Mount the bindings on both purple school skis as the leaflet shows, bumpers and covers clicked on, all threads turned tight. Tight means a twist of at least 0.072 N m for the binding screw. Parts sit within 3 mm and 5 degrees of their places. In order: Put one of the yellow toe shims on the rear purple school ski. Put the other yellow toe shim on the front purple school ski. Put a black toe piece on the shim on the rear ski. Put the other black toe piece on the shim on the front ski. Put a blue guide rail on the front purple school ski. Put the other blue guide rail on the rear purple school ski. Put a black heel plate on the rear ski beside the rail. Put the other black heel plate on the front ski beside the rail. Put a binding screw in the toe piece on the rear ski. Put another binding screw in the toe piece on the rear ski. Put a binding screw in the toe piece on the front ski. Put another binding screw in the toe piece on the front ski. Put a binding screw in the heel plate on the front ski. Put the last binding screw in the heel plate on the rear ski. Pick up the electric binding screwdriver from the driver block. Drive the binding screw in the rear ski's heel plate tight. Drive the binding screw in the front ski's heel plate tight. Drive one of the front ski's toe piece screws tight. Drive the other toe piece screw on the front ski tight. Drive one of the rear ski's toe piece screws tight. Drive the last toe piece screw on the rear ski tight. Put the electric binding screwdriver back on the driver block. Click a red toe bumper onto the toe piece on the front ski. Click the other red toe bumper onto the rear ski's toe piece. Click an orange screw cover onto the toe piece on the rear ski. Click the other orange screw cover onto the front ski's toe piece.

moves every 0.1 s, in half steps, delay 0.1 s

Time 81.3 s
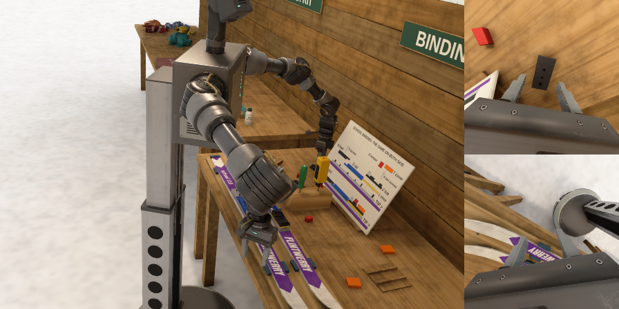C526 R534726529500600500412500547058e527628474 L628745746500600500548500588062e582633743

L496544507
L496554507
L501546503
L500530500
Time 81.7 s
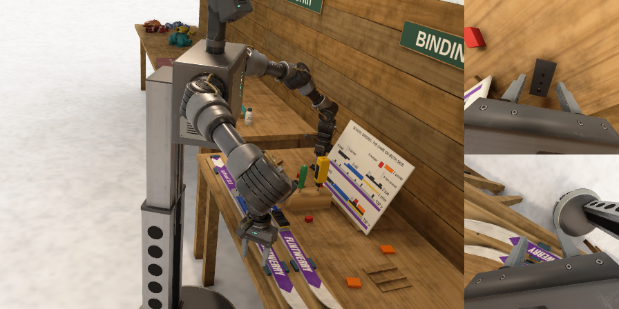C526 R534726529500600500412500547058e527628474 L627753747500600500548500588062e582641739

hold
hold
L500498500500500500470
hold
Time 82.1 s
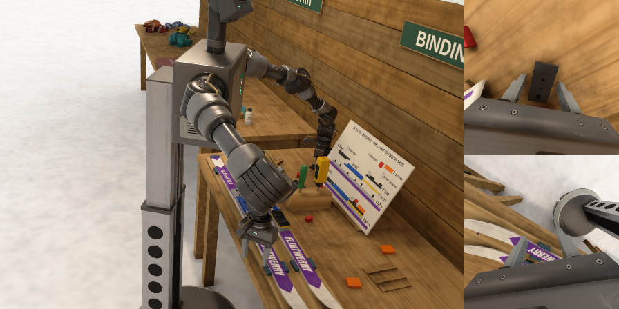C526 R534726529500600500412500547058e527628474 L627756747500600500548500588062e582642738

hold
hold
hold
hold
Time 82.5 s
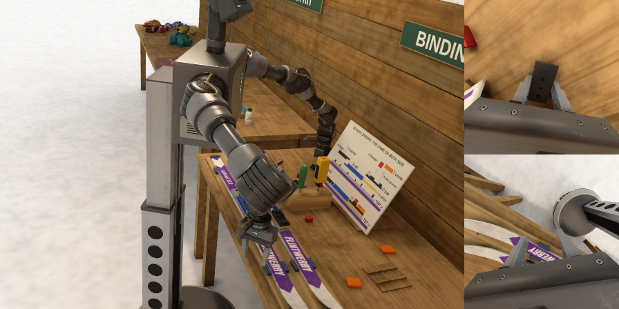C526 R534726529500600500412500547058e527628474 L627756747500600500548500588039e582642738

hold
L498500499500500500490
hold
L500500500
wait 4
L498486499
L494472494500496500500
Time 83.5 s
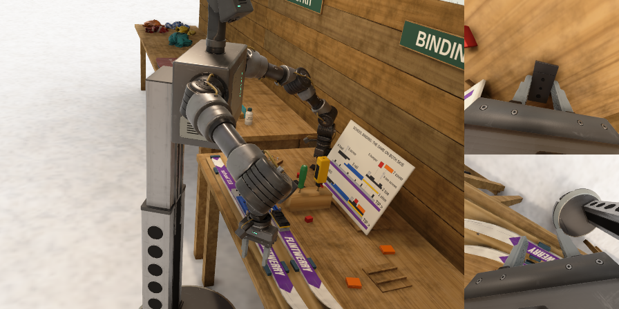C526 R534726529500600500412500547058e527628474 L627755747500600500548500588039e582642738

L478466478500484500500
L455470457500472500500
L433472433500456500500
L416472414500440500500
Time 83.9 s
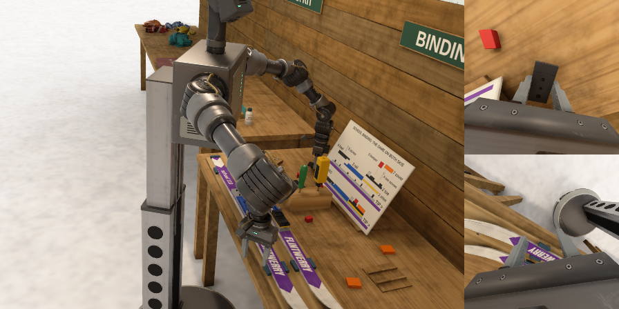C526 R534726529500600500412500547058e527628474 L620749740500600500531500595039e577634748

L407474401500426500500
L407478401499420502500
L407480399499414502500e486504512
L407480399499410502500e497506501
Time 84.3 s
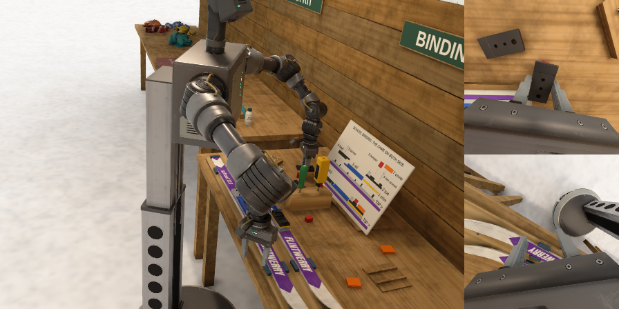C526 R534726529500600500412500547058e527628474 L601744720500600501477500597039e571633754

L407482399499406502500
L409484402499406502500
L410486401500408500500
L412486404500410500500
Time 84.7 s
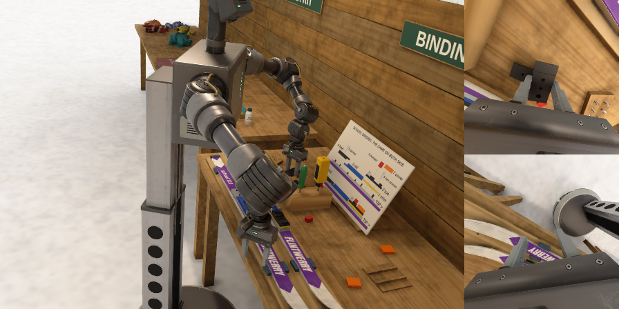C526 R534726529500600500412500547058e527628474 L582740700501600500423500564039e573638751

L415486404499414502500e543536435
L417486405501418503500e551540417
L419488406502424501500e559544396
L418490407502428501500e568534368
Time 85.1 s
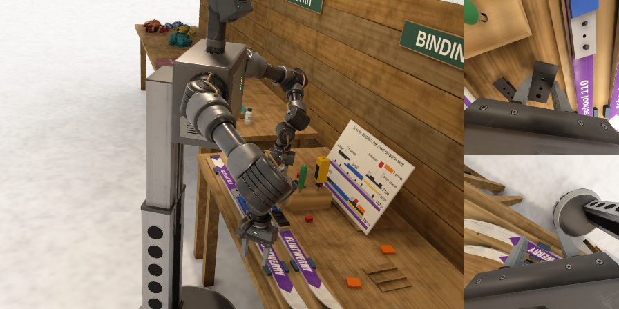C526 R534726529500600500412500547058e527628474 L565738680500600500401500512039e583647735

L424494413500438500500e573516345
L434498424502450501500e558510342
L452508444502464501500e536508372
L473518468500478500500e513508426
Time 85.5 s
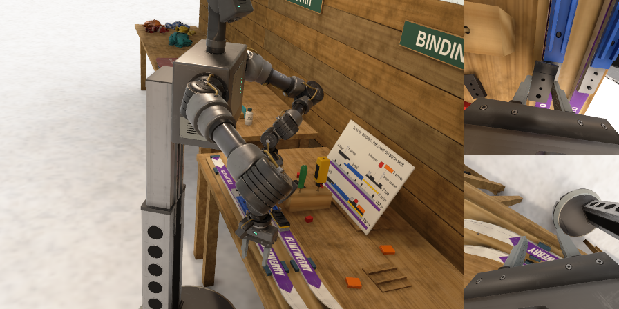C526 R534726529500600500412500547058e527628474 L552737664500600500403500476039e594650705

L487520487
hold
hold
hold
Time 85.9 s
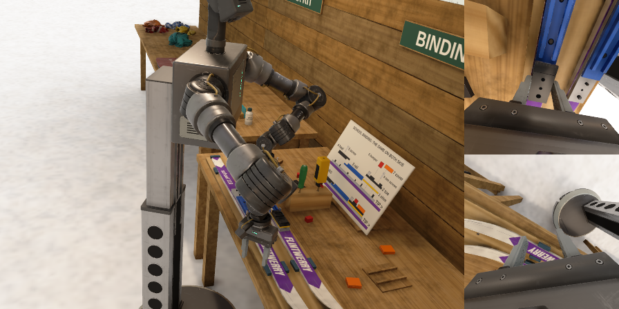C526 R534726529500600500412500547058e527628474 L550740663500600500404500472039e594651701

hold
hold
hold
hold
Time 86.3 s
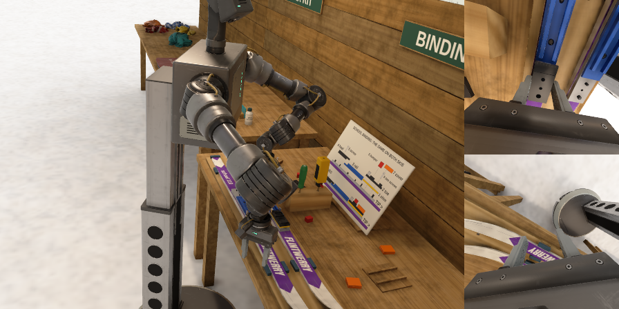C526 R534726529500600500412500547058e527628474 L550740663500600500404500472039e594651701

L502500501
L503504499
L501508498
L498510499
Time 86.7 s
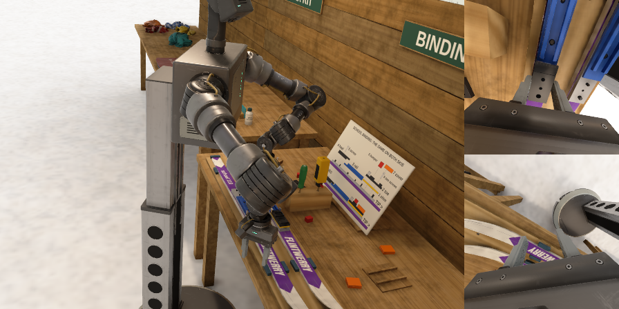C526 R534726529500600500412500547058e527628474 L550741663500600500404500472039e594651702

L499512502
L499512502
L500512500
hold
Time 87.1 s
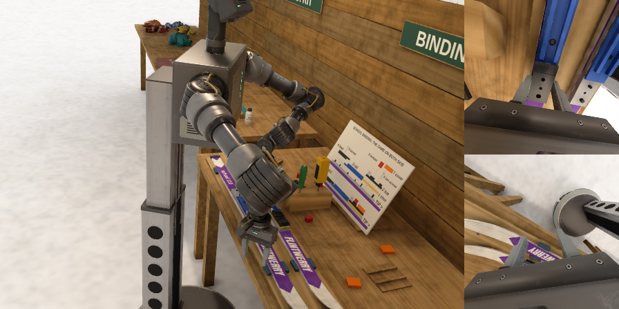C526 R534726529500600500412500547058e527628474 L550743663500600500404500472039e593653703

L500502500
hold
hold
L500500500502500501517
hold
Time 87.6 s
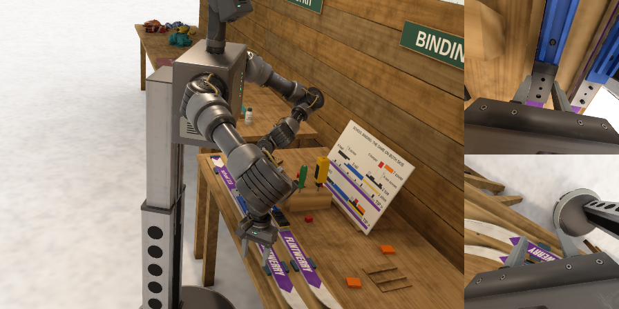C526 R534726529500600500412500547058e527628474 L550743663500600500404500472039e592653703

L500502500500500500500
hold
hold
hold
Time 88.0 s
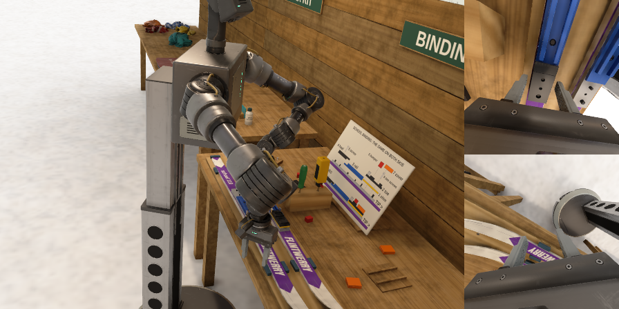C526 R534726529500600500412500547058e527628474 L550744663500600500404500472056e592654703

L500482500
L500462500
L501438498
L500426500e536432451
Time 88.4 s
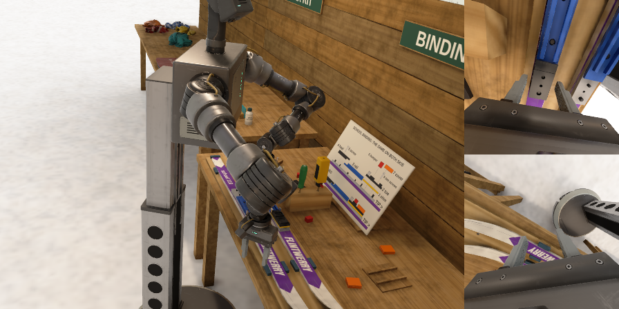C526 R534726529500600500412500547058e527628474 L550739663500600500404500472056e595649700

L500432500e535424444
L502450501e525440457
L499476502
hold
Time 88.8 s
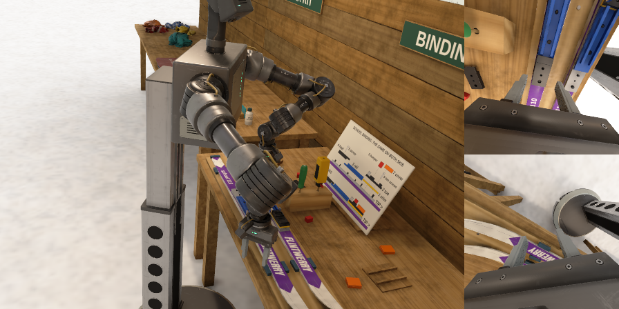C526 R534726529500600500412500547058e527629474 L550726662500600500404500472056e600637692

hold
hold
hold
B500500496
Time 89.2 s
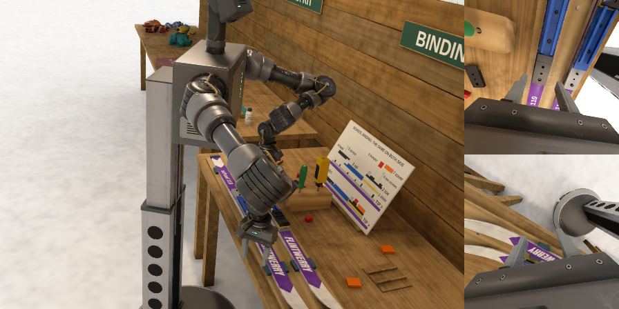C526 R534726529500600500412500547058e527628474 L550726663500600500404500472056e600637692

B500500486
B500500470
R498500499 L501498498 B500500454
B500500441
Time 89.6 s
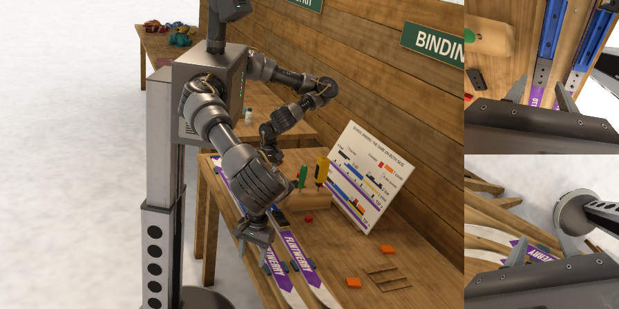C526 R529726526500600500415500552058e516628471 L552726659500600500402500478056e605637682

R496500495 B500500432
R497500498 L499500497 B500500427
B500500425
B500500430
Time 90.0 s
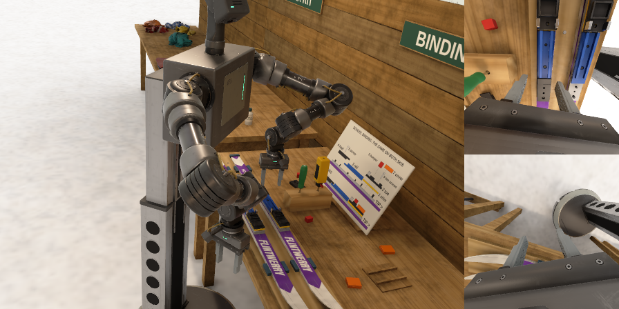C526 R508726518500600500427500568058e483628467 L558726643500600500400500498056e614637656

L499500502 B500500437
B500500446
B500500460
R502500501 L501500503 B500500475
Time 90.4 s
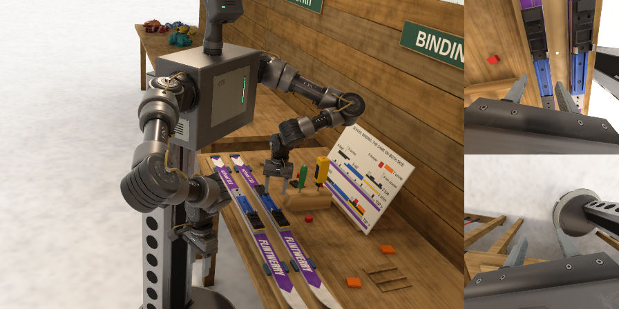C526 R489726515500600500440500580058e458628469 L559726630500600500401500515056e617637634

B499500491
R503498502 B491500505
R503498502 B478500517
B463499527
